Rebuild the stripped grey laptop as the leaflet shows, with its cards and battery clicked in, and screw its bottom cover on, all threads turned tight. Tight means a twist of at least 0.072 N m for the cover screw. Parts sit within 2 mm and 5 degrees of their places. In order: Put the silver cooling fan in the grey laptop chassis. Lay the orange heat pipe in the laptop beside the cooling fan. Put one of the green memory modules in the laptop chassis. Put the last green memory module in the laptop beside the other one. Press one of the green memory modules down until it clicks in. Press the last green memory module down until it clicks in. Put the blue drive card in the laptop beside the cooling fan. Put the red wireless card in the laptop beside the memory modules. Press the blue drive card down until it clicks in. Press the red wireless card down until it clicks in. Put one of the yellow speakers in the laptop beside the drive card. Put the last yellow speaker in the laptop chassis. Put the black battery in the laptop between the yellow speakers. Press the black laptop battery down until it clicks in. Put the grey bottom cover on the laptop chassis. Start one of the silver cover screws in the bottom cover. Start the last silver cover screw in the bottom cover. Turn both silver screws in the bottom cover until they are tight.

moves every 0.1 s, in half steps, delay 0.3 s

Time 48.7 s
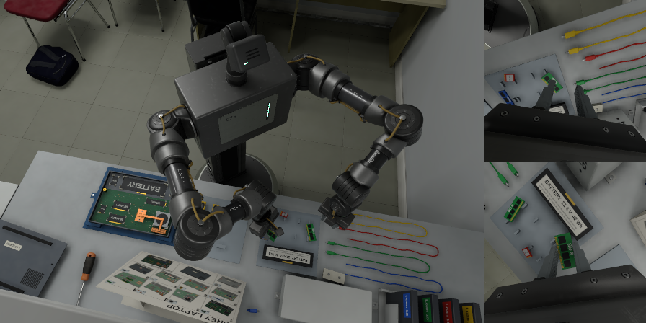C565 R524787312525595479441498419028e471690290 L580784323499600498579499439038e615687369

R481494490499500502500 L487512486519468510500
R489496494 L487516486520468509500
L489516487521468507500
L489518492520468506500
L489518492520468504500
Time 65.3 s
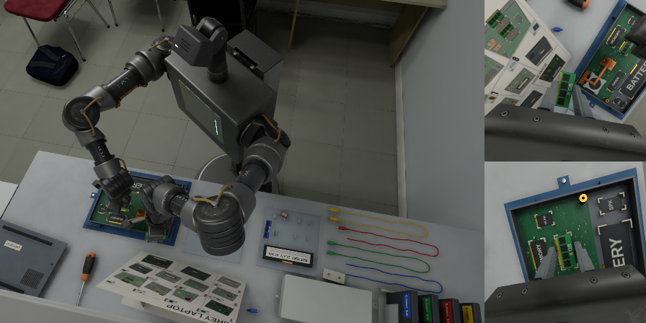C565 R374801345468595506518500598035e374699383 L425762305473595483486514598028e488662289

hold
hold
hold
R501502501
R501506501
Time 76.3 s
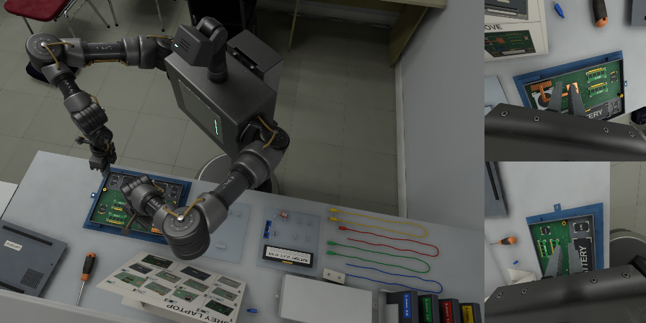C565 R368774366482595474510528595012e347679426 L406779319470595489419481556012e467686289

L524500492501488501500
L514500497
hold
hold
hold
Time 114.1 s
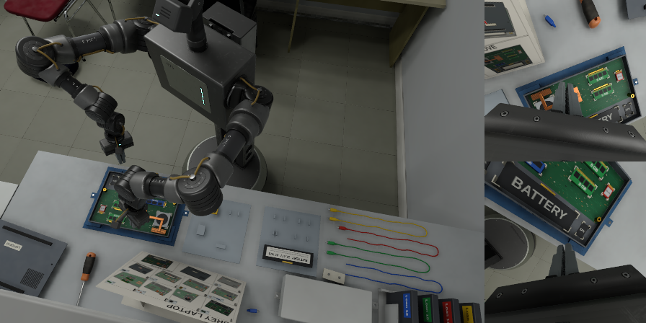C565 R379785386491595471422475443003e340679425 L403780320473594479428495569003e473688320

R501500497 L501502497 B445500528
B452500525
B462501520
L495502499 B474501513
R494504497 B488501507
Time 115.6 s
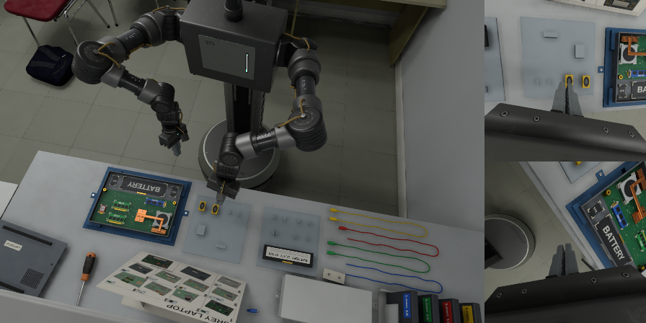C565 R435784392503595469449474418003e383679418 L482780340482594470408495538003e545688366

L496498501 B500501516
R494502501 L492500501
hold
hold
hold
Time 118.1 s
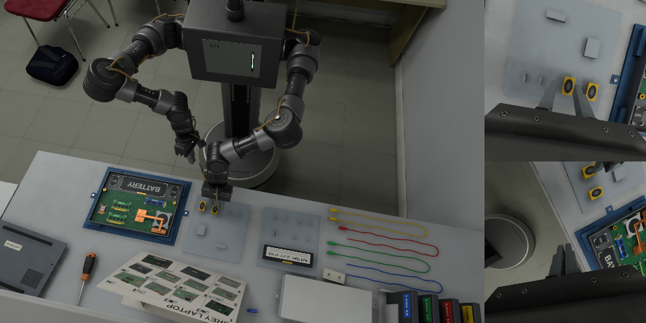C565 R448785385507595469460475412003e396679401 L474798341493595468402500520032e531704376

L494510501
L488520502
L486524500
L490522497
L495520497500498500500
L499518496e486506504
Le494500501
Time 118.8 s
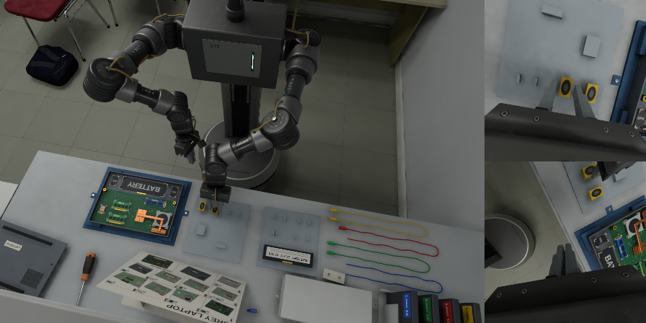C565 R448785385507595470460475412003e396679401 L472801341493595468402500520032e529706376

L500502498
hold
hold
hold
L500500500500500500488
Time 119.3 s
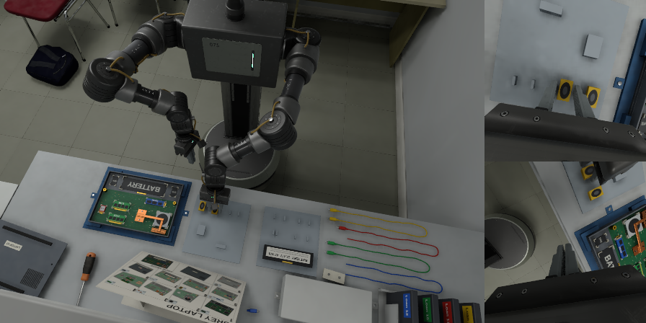C565 R448785385507595470460475412003e396679401 L472804340494595468402500519032e527708377

hold
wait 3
L500500502500500500495
hold
hold
hold
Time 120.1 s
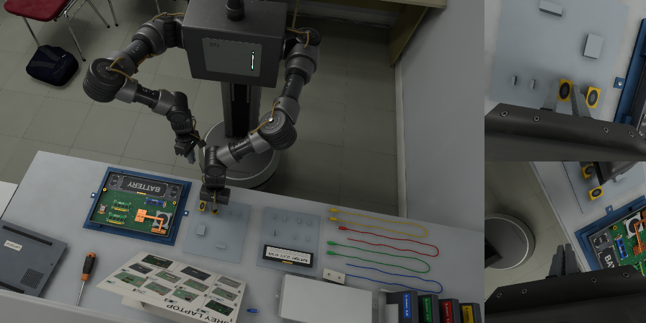C565 R448785385507595469460475412003e396679401 L472804340494595468402500519023e527708377

R505498489500512498529 L500484500
R509496477501524494500 L502468502500502500500
R511492466501532492500 L511448507500504500500
R513492462501536492500 L524438515500508500500
R512492460501538492500 L540432529500514500500
R514492460501540492500 L556438540500520498500
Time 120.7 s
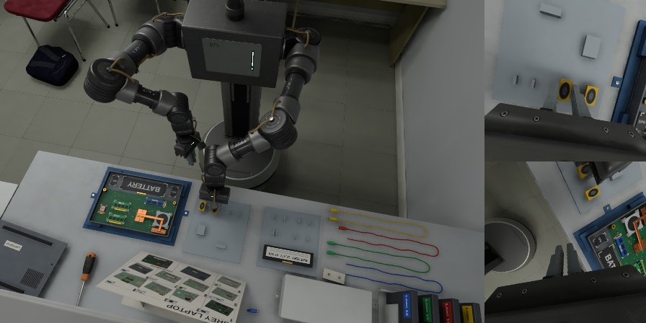C565 R449784383506595469453476415016e397679400 L472802340493595468402500520023e528706376

R514494460501540492500 L570450551500522498500
R515496462501538490500 L576464554502522498500
R512500460501538490500 L574480552502520500500
R512500460501538490500e523506493 L570490549502518500500e575476501
R512502460499540492500 L561498544502512500500
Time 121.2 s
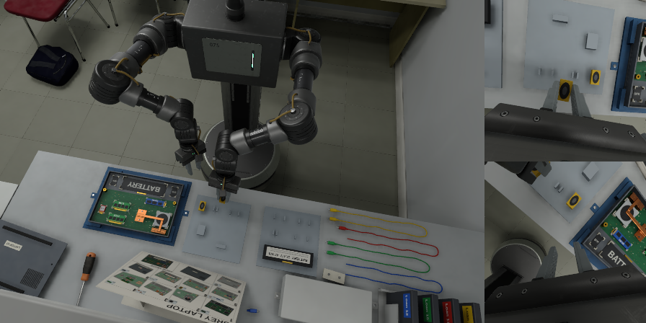C565 R452782373503595469427481435032e401680399 L482787348490594468405501532023e543693374

R512502460499540492500 L554500539500510500500
R512506460499540492500 L545502532
R512508460499538492500 L536502525500506498500
R512512460499538492500 L527502518
R510516460499538492500 L518500514
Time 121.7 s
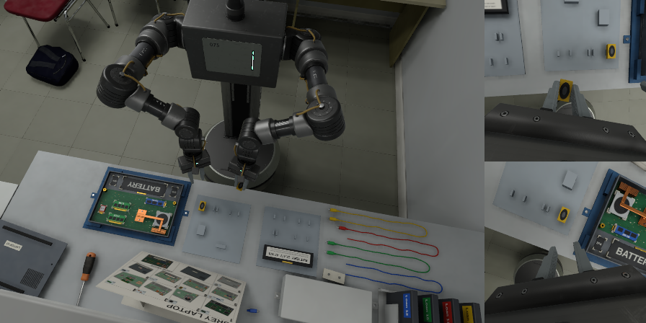C565 R455783363500595468408488463032e406682397 L499784359486595471410500544023e561688375

R510522460499538490500 L509500507500502500500
R512528460497536490500 L505500503
R511534462497532492500
R509540466497528494500 L500500500
R506540473497522496500
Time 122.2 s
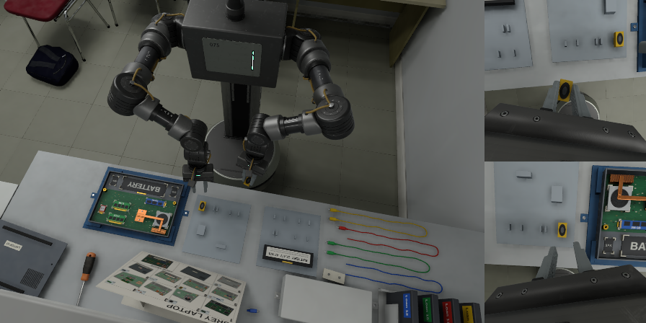C565 R458786353496595469400495495032e413688394 L505784364486595471412501547023e567688375

R503534479497514496500
R502526488500506498500
R499520494
R499510496
hold
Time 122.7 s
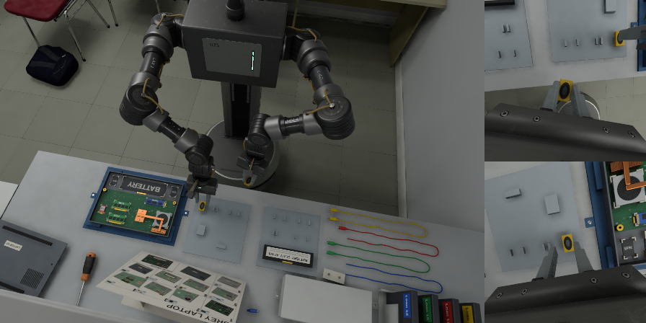C565 R460795345494595468401500517032e418698392 L505784364485595471412501547023e567688375

hold
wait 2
R494510501498502500500
R490520499498504500500
R490526499e498512500
R493522495
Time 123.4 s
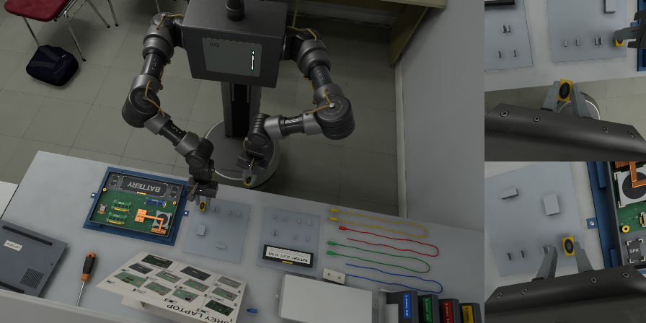C565 R460798344494595468402500518032e419700391 L505784364485595471412501547023e567688375

R497518494
R499516494
R500510498
hold
hold
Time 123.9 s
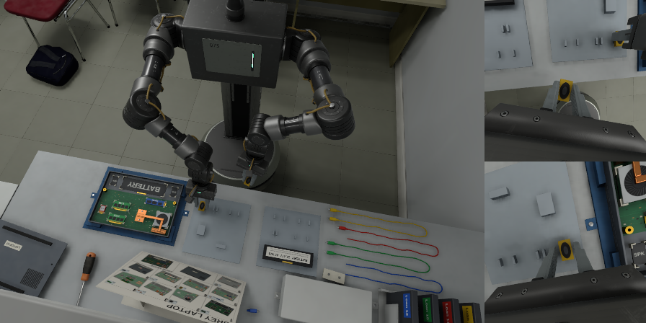C565 R459803343494594468402500520032e419703391 L505784364485595471412501547023e567688375

R500500500500500500488
hold
hold
hold
hold
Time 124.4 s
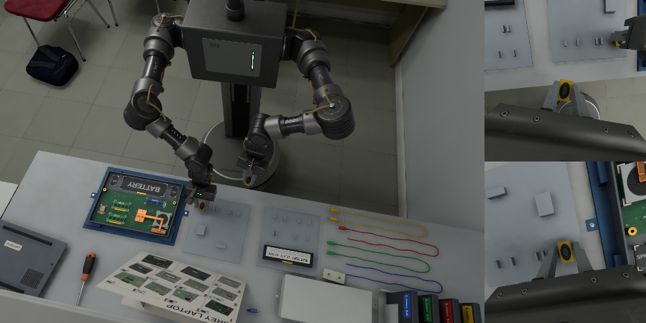C565 R458804343494594468402500519031e419704391 L505784364485595471412501547023e567688375

R500500500500500500495
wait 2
R500486500 L500496500503490504500
R498470500500498500500 L500492500503480506500
R492450499500488502500 L500490500505470509500
R484442498501476506500 L500488502505466509500
R471440494501470508500 L498486500506464511500
R460444491501466508500 L498486500504464512500
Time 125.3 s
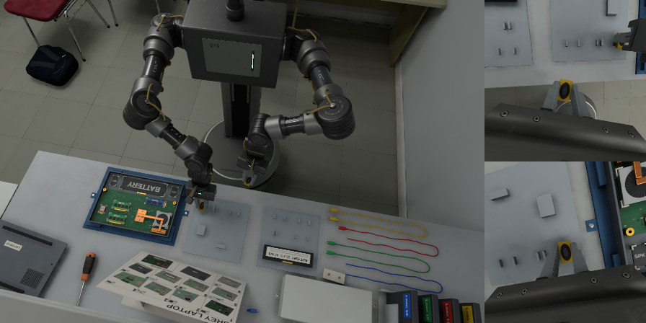C565 R458802343494594468402500519023e419703391 L505784363486595471409499542023e568688375

R446452488499464508500 L500488500506464511500
R439460486499462508500 L500488500505466509500e500488502
R435466485499464510500e440476519 L500488500505470509500
R435470485499466508500e440484519 L498490502503474508500
R437474487499468508500e448488518 L500494502503480506500
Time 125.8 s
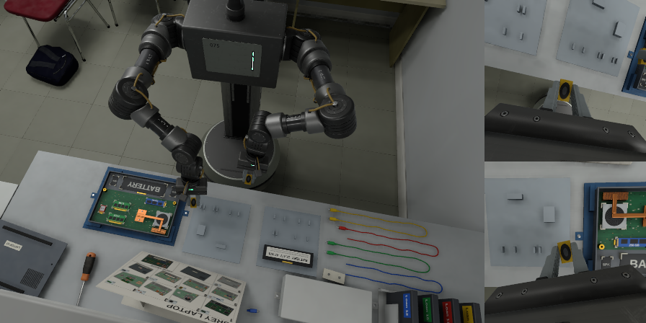C565 R451788341496594467400494494023e410691394 L505781364485595471401489512023e569687376

R446476488499470508500 L500496500503486504500
R454480490501476506500e462492516 L500498500501492504500
R463484493501480504500e462504514 L500498500500496502500
R473488494499486504500e471506510
R479492495499490504500
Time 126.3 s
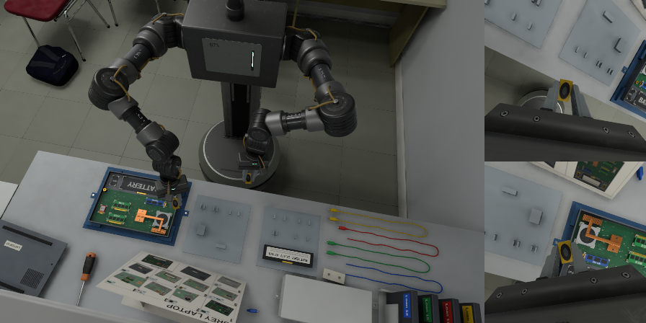C565 R435781338499594465407486466023e397686399 L505779364486595471402483492023e568685376

hold
hold
hold
R500500500
hold
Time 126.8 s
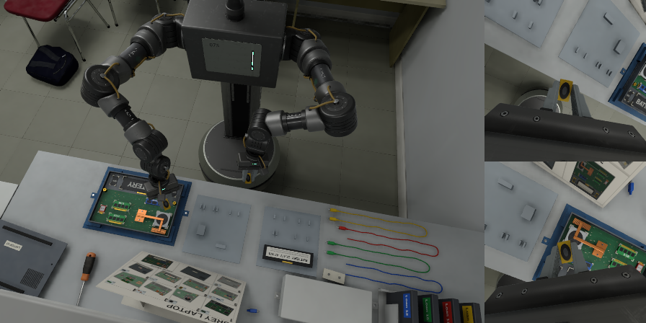C565 R429778336500594465412483455023e391686401 L505778364486595471402482490023e569685376

B500500496
B502500485
B504500469
R494500501 L496500501 B506500453
L492500500 B507500442
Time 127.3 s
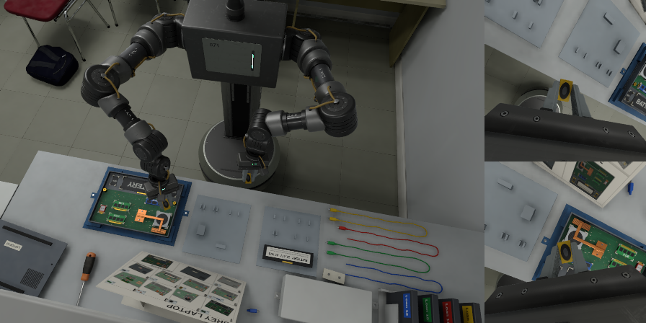C565 R428778336500594465412483455023e391686401 L505778363485595471402482490023e568685376

B509499434
R497500503 B509499431
B508499433
B508500438
R503498501 B507500448
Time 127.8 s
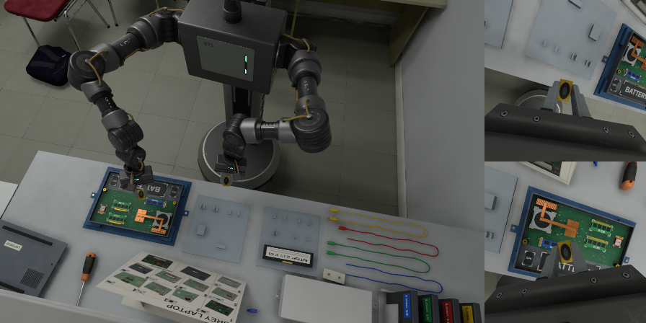C565 R400778348494594466405483472023e375686418 L480778360480595474402482508023e545685361

B505500460
R503500498 B503500476
L504500500
R507498496 L506500499
R505498497 L506500499
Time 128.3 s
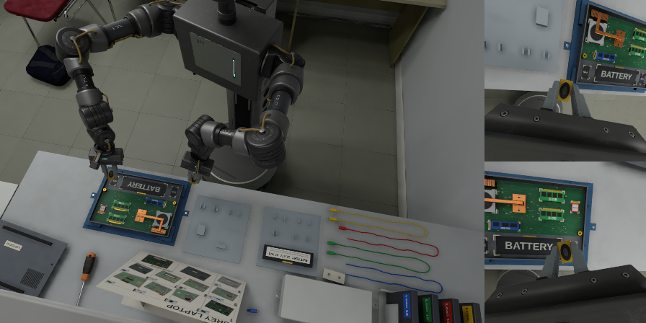C565 R370779368487594468402484493023e360686442 L450778363476595479406482529023e514685350

hold
hold
hold
hold
hold
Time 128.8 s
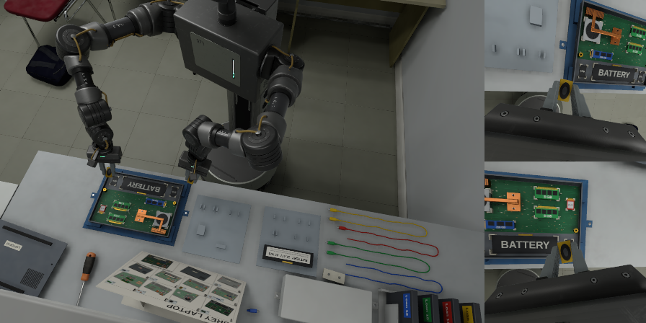C565 R369778368486594468402483494023e360686443 L450779363475595479406482530023e513685349

L485506498498498497500
L464512494496496493500
L440522490494492490500
L426528487493490488500
L425536485492488486500
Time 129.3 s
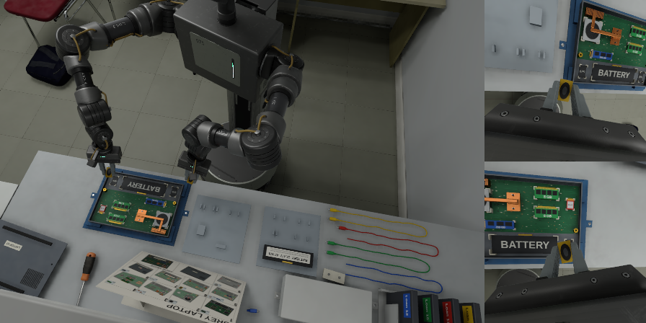C565 R369778368486594468402483494023e360686443 L449779363476595479406482530023e511685349

L437542485492490486500
L455548488493492488500
L472550489494492490500
L484544493
L492534495496496498500
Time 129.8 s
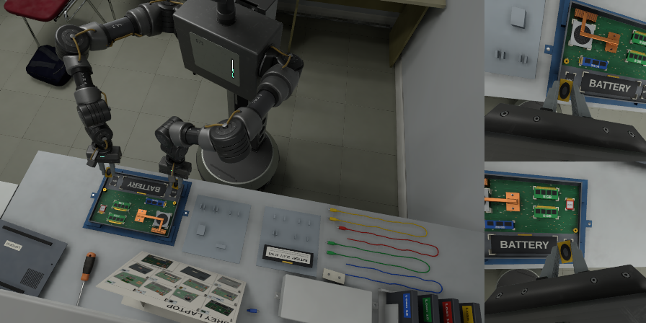C565 R368778369486594468402483494023e360686443 L432787360488595472403494523023e489691358

L497524499
L500518500
hold
L500506500
hold
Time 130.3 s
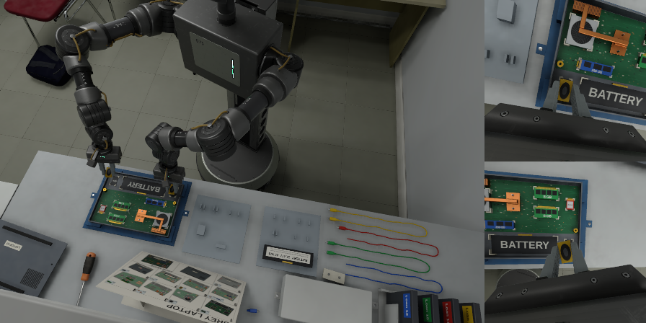C565 R368778368486594468402483494023e360686443 L428796358494595468402500518023e480699362

hold
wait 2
L500502500
L500508500
L501512502
L500512500
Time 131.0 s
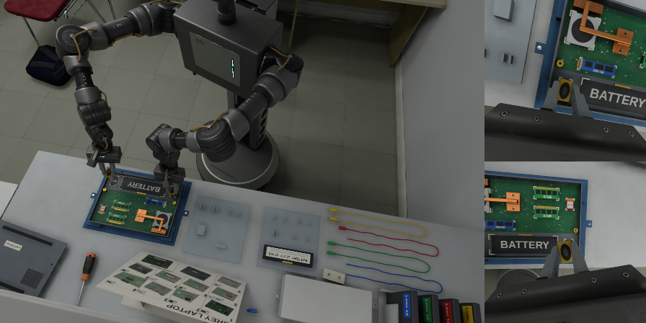C565 R368778368486594468402483494023e360686443 L428798358494595468402500518023e480700362

L500510500
L500508500
L501508502
L501508502
L500508500
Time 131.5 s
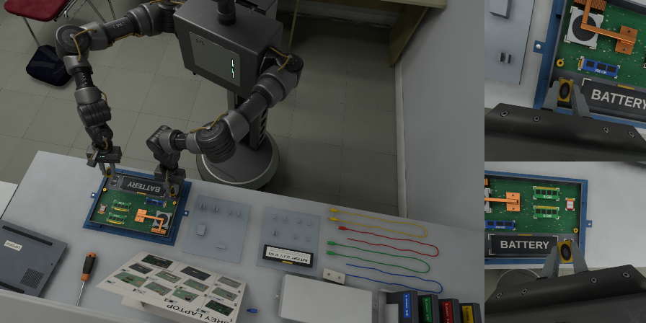C565 R368778368486594468402483494023e360686443 L428801358494595468402500518023e480702362

L500506500
L500506500502500499500
L500506500
hold
hold
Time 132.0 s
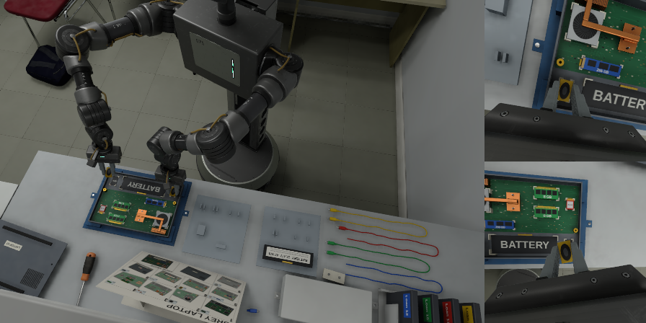C565 R368778369486594468402483494023e360686443 L428802358494595468402500518023e480704362

hold
L500504500500500500510
L500504500500500500508
hold
hold
R495506503499504498500 L500492500e498484504
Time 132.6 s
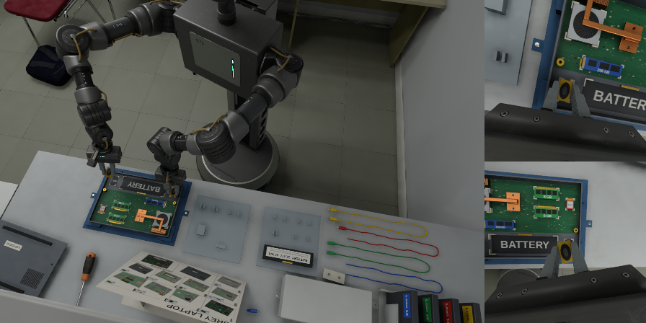C565 R368778369486594468402483494023e360686443 L428803358494595468402500518029e479704362

R488520507499510494500 L501478502e499476503
R480538510498516489500 L498462501502500503500
R476554510498522485500 L497450502506500510500
R481562507498524482500 L497450502511498517500
R489558502497524483500 L497448502512496523500
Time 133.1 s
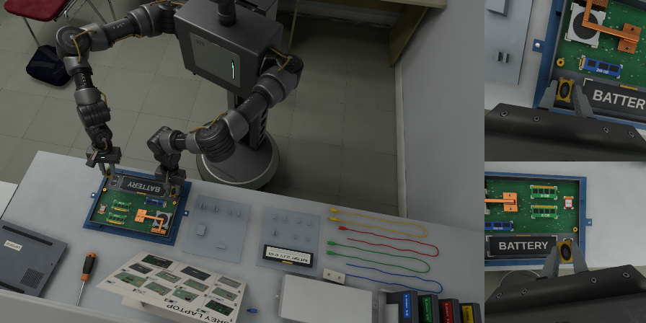C565 R367781369487594468401486499023e359688444 L428801358494595469402500519031e479702363

R496548498497518488500 L497452502513496525500
R499536498499512494500 L497458502511498521500
R498528501500506496500 L497466502509498515500
R500522500 L497476502507498512500
R500516500 L497486502
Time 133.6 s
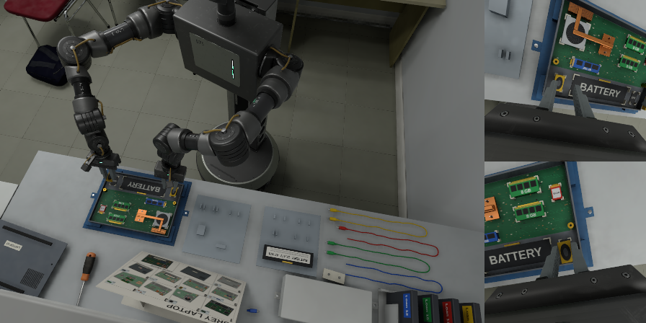C565 R363795370493595468401499516023e354699445 L427789359479595477403482516031e490695356

L498494501502500503500
L500498500
hold
hold
hold
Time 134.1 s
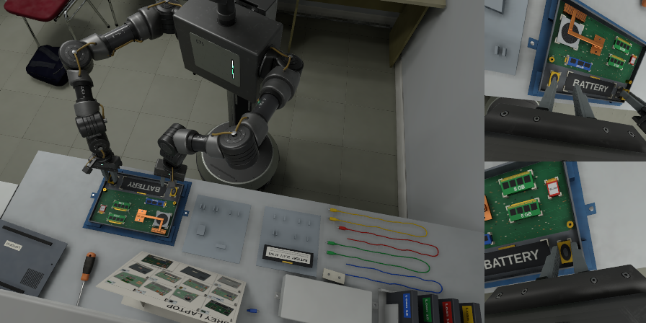C565 R363799370494595468402500518023e354703445 L426784359472594481404475514031e497693353

R500502500
R500506500
R501510502
R503512501501502502500
R503512501
R502510499
R500508500
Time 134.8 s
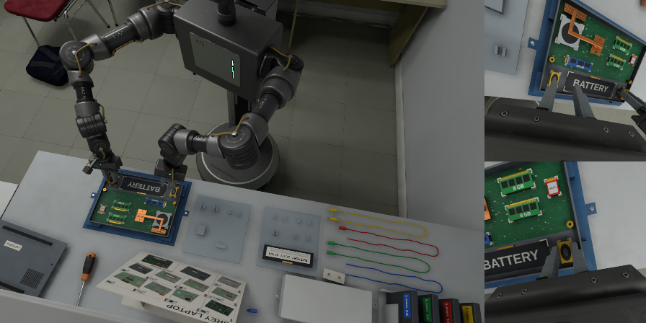C565 R363800370494595468402500518023e354704445 L426784359472594481404475514031e497693353

R500506500
R500506500
R500506500
hold
R500502500
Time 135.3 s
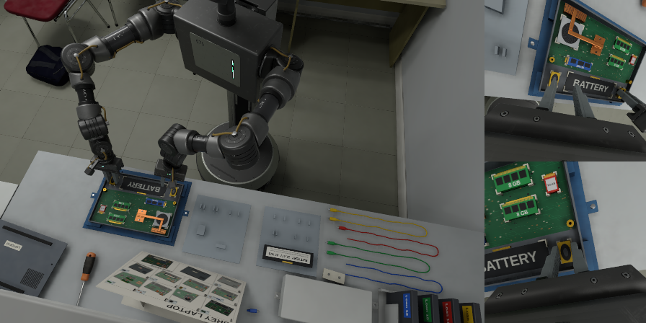C565 R364802370493595469402499519023e355706444 L426784359472594481404475514031e497693353

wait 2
R501500502500500500510
R501500502500500500508
hold
R500500500
R500494500 L509498495500498500531
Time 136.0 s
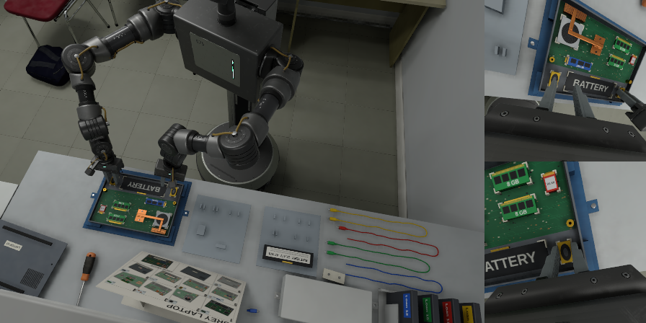C565 R364803370493595468402499519023e355706444 L426784359472594481404475514031e497693353

R500480500 L522496486500492500500
R500464500501498502500 L544494475501484502500
R500450500501494506500e503458501 L564492463504478502500
R500446500502490511500e506452499 L580490455504472502500
R499446498500488512500e508452497 L592488448504468502500
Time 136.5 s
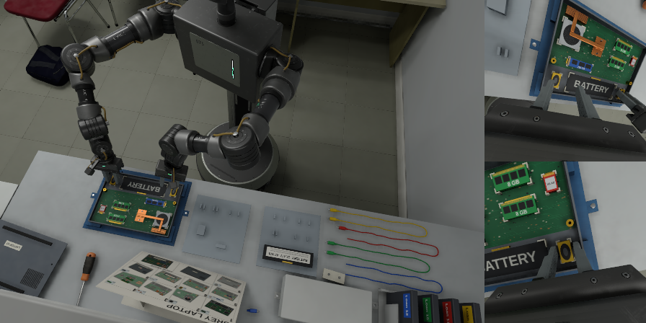C565 R363802370493595468402499519031e355705444 L428784358473594480404475512050e499693352

R500454500500488512500e506462501 L599488443504464502500
R498460501502490511500 L600486441504464502500
R498470501501492509500 L599488443504464500500e587488489
R497476499501494506500 L599490443504464500500e589492492
R498486501 L601492442507464500500e589494496
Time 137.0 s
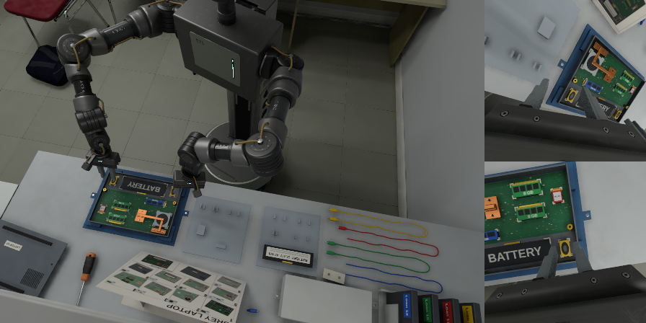C565 R363789370488594468401492511031e356695444 L448782346476594477405473488062e517691346

L601494442507464500500
L601496442507464500500
L600498445509466499500
L600502445509466499500
L598504446511464498500e570504511
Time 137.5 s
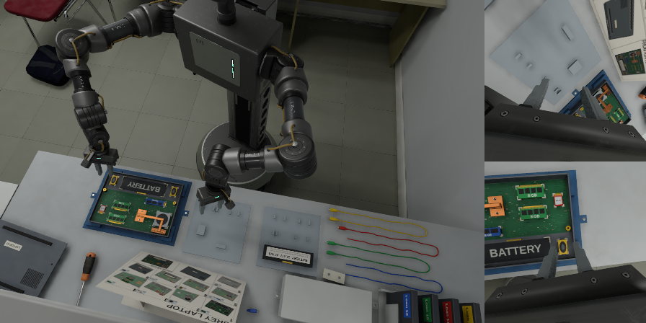C565 R363784370486594468401487507031e357691444 L472779332483595475413473458062e540690344

L598506446511464498500e564506512
R500500500 L600506445513464499500e558504514
L601510447513464499500
L600512445515464498500
L599514448515464498500
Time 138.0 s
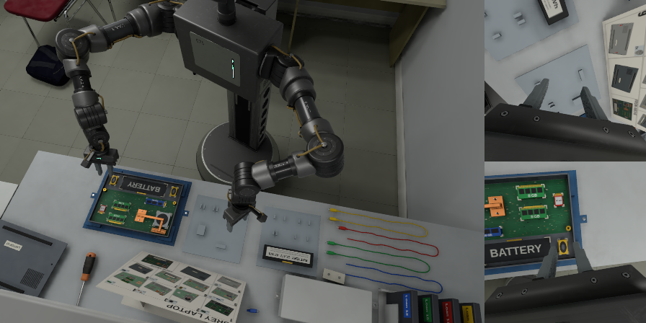C565 R363784370486594468401487507031e357691444 L497780318490597479430478432062e559692347

L598514446515464498500
L598514449515464498500
L592514450513466499500
L585518455511470498500
L573526462508474497500
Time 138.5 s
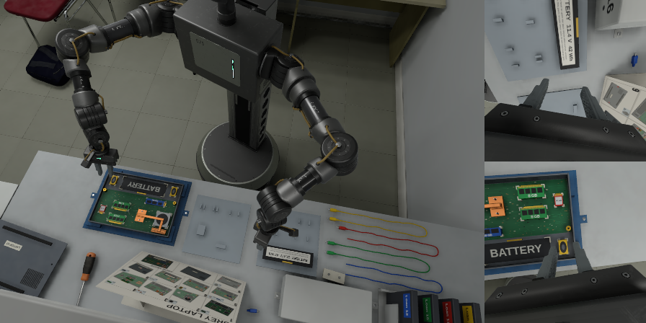C565 R363784370486594468401487507031e357691444 L522783305496599490455489412062e569695349

L557536470507480496500
L542542476503484498500
L527542483502490499500
L520538490499494498500e489516497
L511530495499496498500
